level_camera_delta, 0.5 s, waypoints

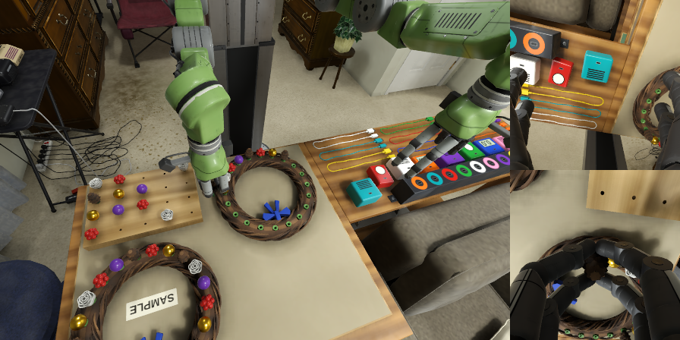R -75 475 291, -1 100 -1, -44 0 90, 0, tips 19 -6 146, 18 8 146, -18 7 146, -18 -7 146. L 406 370 325, 0 100 0, -88 1 -48, 126, tips 18 74 147, 18 -74 147, -18 -74 147, -18 74 147. Base. Camera 627, 5 81 59, 100 -6 0

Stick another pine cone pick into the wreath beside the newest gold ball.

R536512512500500499500t500504499i500494498m500493498r500506498 L501500500 B500500500
